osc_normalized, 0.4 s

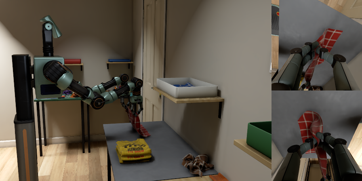R 629 -89 932, 6 11 -99, -99 15 -4, 0, tips 0 -5 145, 12 6 146, -12 4 147. L 631 129 934, 5 -10 -99, 99 14 4, 0, tips 0 3 144, 12 -3 148, -12 -1 147. Base. Camera -29 -1640 1413, 38 91 -18, 92 -39 1

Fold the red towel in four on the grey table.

[-0.031, 0.001, -0.029, 0.012, 0.008, -0.002, 1.00, 0.000, 0.000, 0.000, 0.000, 0.000, 0.000, 0.000, 0.000, 0.000, -0.034, 0.002, -0.030, -0.012, 0.000, 0.004, 1.00, 0.000, 0.000, 0.000, 0.000, 0.000, 0.000, 0.000, 0.000, 0.000, 0.000, 0.000, 0.000]
